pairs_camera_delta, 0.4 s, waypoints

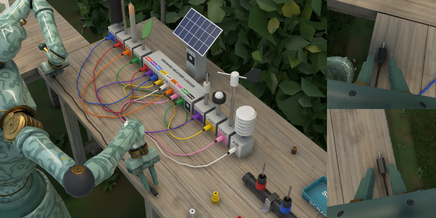R -43 261 1726, 30 89 34, -80 43 -41, 27. L -481 -158 2168, -29 29 91, 81 -43 39, 27. Base. Camera 2279, -3 -71 -71

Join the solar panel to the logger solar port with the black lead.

R: position x=+7 y=+21 z=+8 rotation rx=+0.1 ry=+0.0 rz=-0.1 | L: position x=-7 y=+6 z=+21 rotation rx=-0.2 ry=+0.0 rz=+0.0 | base forward=+0 left=+0 turn_left=+0.0
